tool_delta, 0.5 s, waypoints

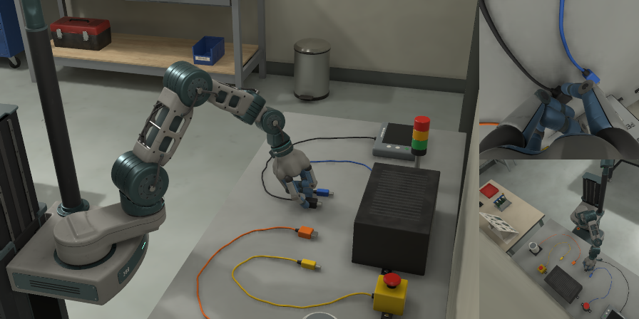R 150 1038 1552, 38 91 -13, 86 -41 -31, 0, tips 0 22 128, 19 0 159, 0 -18 95, -19 0 159. Base. Camera 1902, -2 50 86, 100 4 0

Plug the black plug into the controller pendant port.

R514551479500501500500t500506494i485500493m500495499r515500493 B500500500
